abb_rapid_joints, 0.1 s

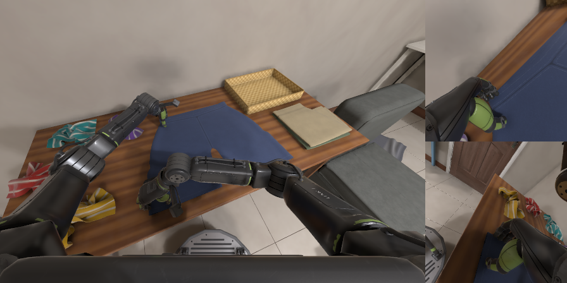R joints 49 0 -82 97 58 -64 -13, 257 194 788, -1 2 -100, -22 98 2, 49, tips 15 15 124, 21 79 125, 4 79 125, -12 80 122, -27 82 109. L joints 57 27 -55 60 32 -59 41, 675 249 789, 1 0 -100, -98 -18 -1, 49, tips 15 -15 124, 21 -79 126, 4 -79 125, -12 -79 122, -27 -81 109. Torso joints 389. Base. Head 0 52. Camera 98 2 1351, 61 0 -79, 0 -100 0
T_ROB_R: MoveAbsJ [48.9,0.0,-82.1,97.2,58.2,-63.6,-13.3], vmax, fine, tool0;
T_ROB_R: g_MoveTo 48.5;
T_ROB_R: Set_thumb [14.9,15.2,124.4];
T_ROB_R: Set_index [21.0,78.7,125.2];
T_ROB_R: Set_middle [4.1,78.7,125.1];
T_ROB_R: Set_ring [-12.4,79.6,121.8];
T_ROB_R: Set_little [-27.2,81.7,109.1];
T_ROB_L: MoveAbsJ [56.9,26.7,-55.0,59.5,32.2,-58.9,40.8], vmax, fine, tool0;
T_ROB_L: g_MoveTo 48.9;
T_ROB_L: Set_thumb [15.0,-14.8,124.3];
T_ROB_L: Set_index [21.0,-78.6,125.6];
T_ROB_L: Set_middle [4.1,-78.8,125.4];
T_ROB_L: Set_ring [-12.4,-79.3,121.7];
T_ROB_L: Set_little [-27.1,-80.8,109.0];
Set_torso [389.0];
Set_base [0.0,0.0,0.0];
Set_head [0.0,51.9];

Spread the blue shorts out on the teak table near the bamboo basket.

T_ROB_R: MoveAbsJ [48.4,0.1,-82.4,96.7,57.9,-63.0,-13.8], vmax, fine, tool0;
T_ROB_R: g_MoveTo 48.4;
T_ROB_R: Set_thumb [15.4,15.3,123.9];
T_ROB_R: Set_index [20.9,78.3,125.2];
T_ROB_R: Set_middle [4.1,78.9,125.2];
T_ROB_R: Set_ring [-12.5,79.4,121.7];
T_ROB_L: MoveAbsJ [56.5,26.3,-55.1,58.7,31.9,-58.1,40.8], vmax, fine, tool0;
T_ROB_L: g_MoveTo 48.8;
T_ROB_L: Set_thumb [15.2,-15.1,124.4];
T_ROB_L: Set_index [21.0,-78.8,125.6];
T_ROB_L: Set_middle [4.0,-79.4,125.4];
T_ROB_L: Set_ring [-12.5,-79.6,121.6];
Set_head [0.1,51.8];
